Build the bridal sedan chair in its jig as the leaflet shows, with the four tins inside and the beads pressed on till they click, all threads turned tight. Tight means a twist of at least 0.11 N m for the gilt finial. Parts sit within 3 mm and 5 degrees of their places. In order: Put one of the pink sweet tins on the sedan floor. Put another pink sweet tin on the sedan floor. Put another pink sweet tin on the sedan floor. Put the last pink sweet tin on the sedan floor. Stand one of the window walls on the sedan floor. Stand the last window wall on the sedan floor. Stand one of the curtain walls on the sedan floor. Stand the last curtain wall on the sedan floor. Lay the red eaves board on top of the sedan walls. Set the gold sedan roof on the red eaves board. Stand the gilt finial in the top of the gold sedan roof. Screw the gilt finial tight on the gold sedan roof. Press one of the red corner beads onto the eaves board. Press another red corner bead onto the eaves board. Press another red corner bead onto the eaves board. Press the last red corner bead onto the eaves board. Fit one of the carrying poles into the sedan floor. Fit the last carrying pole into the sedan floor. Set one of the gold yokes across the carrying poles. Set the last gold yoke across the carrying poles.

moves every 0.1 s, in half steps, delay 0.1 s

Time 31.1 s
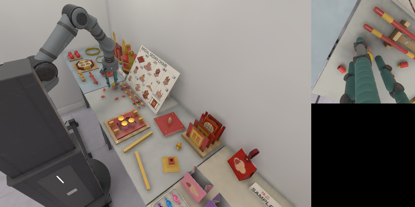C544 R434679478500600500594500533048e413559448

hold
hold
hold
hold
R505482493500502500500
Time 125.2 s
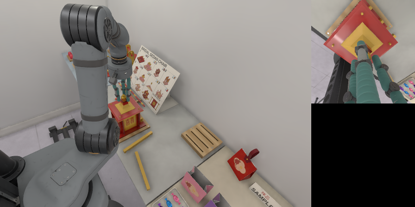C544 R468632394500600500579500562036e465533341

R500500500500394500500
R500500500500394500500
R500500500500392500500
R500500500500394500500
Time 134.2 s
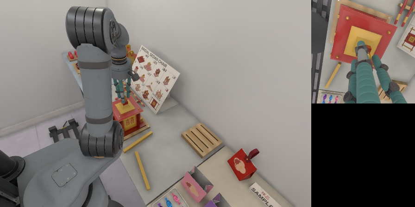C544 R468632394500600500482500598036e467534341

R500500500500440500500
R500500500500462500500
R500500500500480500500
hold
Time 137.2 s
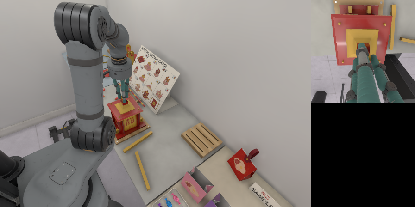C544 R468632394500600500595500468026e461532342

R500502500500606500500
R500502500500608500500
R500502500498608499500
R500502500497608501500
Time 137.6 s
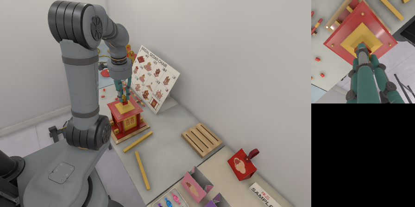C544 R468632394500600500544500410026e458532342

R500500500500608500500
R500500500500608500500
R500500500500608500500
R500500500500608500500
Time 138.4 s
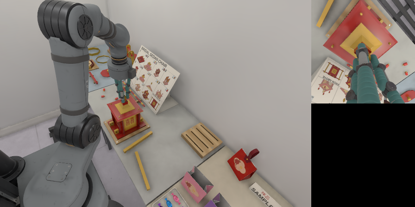C544 R468632394499600499409499459026e452532344

R500500500498594499500
R500500500498580499500
R500500500500560500500
R500500500500540500500
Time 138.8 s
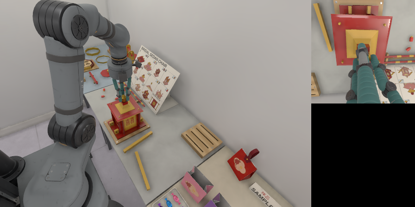C544 R468632394499600499404499528026e450532345

R500500500500520500500
hold
hold
R500500500500500500510
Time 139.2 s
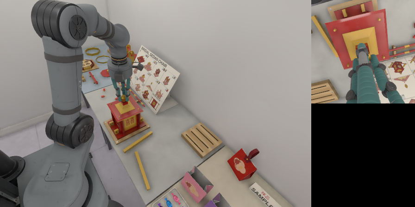C544 R468632394499600500411500546026e449532345

hold
hold
hold
R500500500500494500500
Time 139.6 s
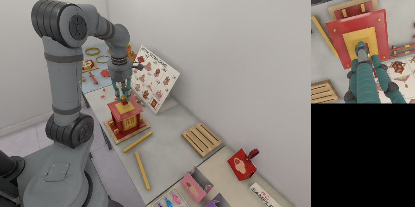C544 R468632394499600500411500546036e449532345

R500500500500472500500
R500500500500446500500
R502500501500420500500
R502500501500402500500
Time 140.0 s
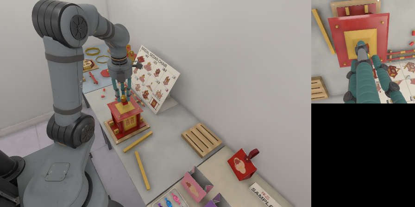C544 R468632394499600500404500527036e450532345

R500500500500394500500
R498500499500392500500
R498500499502392501500
R500500500502394501500
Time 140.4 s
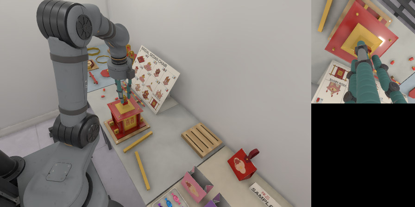C544 R468632394500600499412500453036e452532344

R502500501500394500500
R500500500499392502500
R500500500499392502500
R500500500500392500500
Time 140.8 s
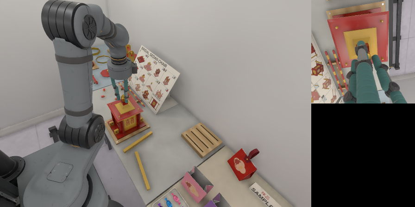C544 R468632394500600499472499404036e456532343

R500500500502392501500
R500500500501392503500
R500500500500394500500
R500500500500394500500
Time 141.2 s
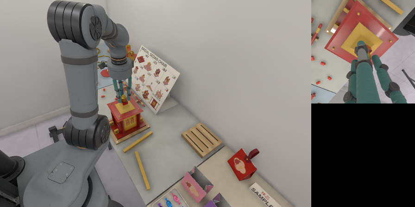C544 R468632394500600500550500413036e459532342

R500500500500392500500
R500500500499392502500
R500500500499392502500
R500500500500392500500
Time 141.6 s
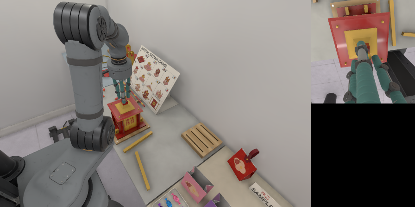C544 R468632394500600499597500475036e462532342

R500500500502392501500
R500500500502394501500
R500500500500394500500
R500500500500392500500
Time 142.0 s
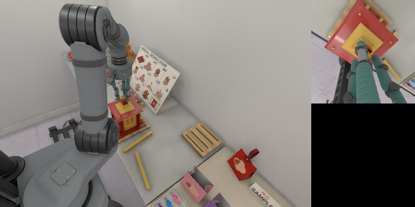C544 R468632394500600500585500552036e464533341

R500500500500392500500
R500500500500392500500
R500500500500392500500
R500500500500394500500
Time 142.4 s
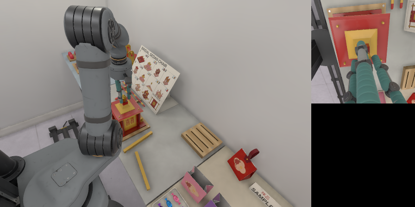C544 R468632394500600500521500598036e467533341

R500500500500404500500
R500500500500418500500
R500500500500440500500
R500500500500462500500
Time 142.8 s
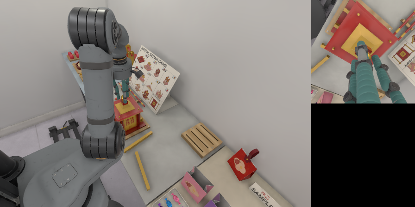C544 R468632394500600500453500588036e468534341

R500500500500482500500
hold
hold
R500500500500500500486
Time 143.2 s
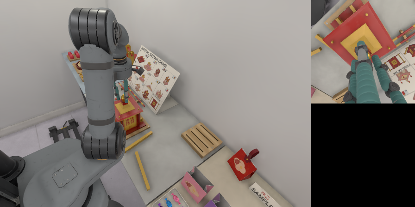C544 R468632394500600499437500578036e468534341

hold
hold
hold
hold
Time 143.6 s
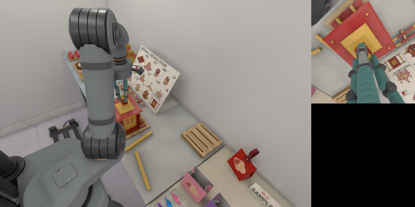C544 R468632394500600499437500578026e468534341

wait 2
R500502500
R500502500500504500500
R500502500500528500500
R500502500500556500500
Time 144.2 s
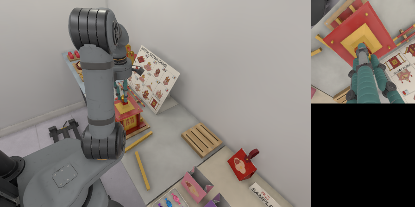C544 R468632394500600499440500580026e468534341

R500502500500580500500
R500502500500598500500
R502502501500606500500
R502502501500608500500
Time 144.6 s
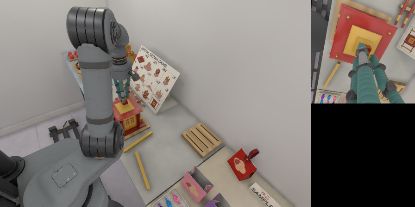C544 R468632394500600500499500600026e467534341

R502502501500608500500
R500502500500608500500e484496503
R500502500500608500500
R500502500500608500500
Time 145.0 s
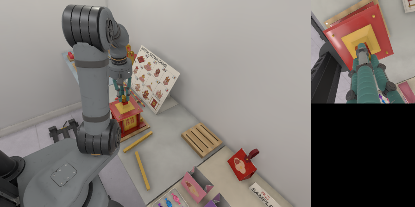C544 R468632394500600500571500571026e465533341

R500502500499608502500
R500502500499608502500
R500502500500608500500
R500502500498608499500
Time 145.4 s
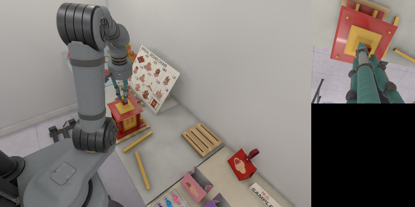C544 R468632394499600500600501498026e463532341

R500502500498608499500
R500502500500608500500
R500502500500606500500
R500502500498608499500
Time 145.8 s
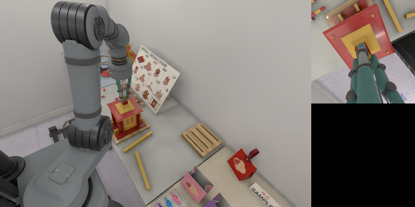C544 R468632394500600500568500427026e460532342

R500502500498608499500
R500502500500608500500
R500500500500608500500
R500500500500608500500
